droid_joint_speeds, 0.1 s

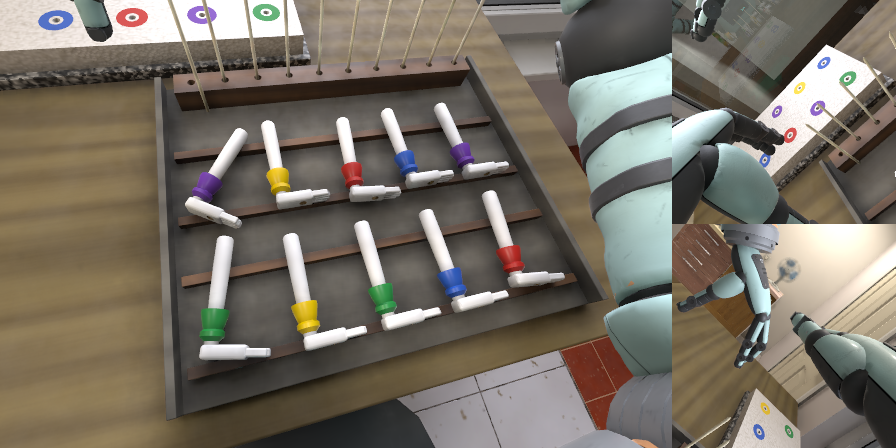R joints 101 48 -21 78 144 -105 4, 594 -73 273, 1 39 -92, 3 92 39, 25, tips 46 87 63, 22 121 81, 3 129 86. L joints 149 57 -85 112 125 -103 119, 516 37 222, -1 0 -100, -100 0 1, 81, tips 13 10 103, 18 -89 104, 3 -90 105. Torso joints 72. Base. Head -18 44. Camera 268 -25 349, 37 -22 -90, -28 -95 12

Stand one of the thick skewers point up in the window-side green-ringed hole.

[0.00, 0.02, 0.01, 0.05, 0.00, 0.01, 0.02, 0.69, 0.000, 0.000, 0.000, 0.000, 0.000, 0.000, 0.000, 0.000, 0.000, 0.03, 0.01, 0.00, 0.03, 0.02, -0.01, 0.03, 0.00, 0.000, 0.000, 0.000, 0.000, 0.000, 0.000, 0.000, 0.000, 0.000, 0.000, 0.039, 0.023, -0.15, 0.00, 0.00]
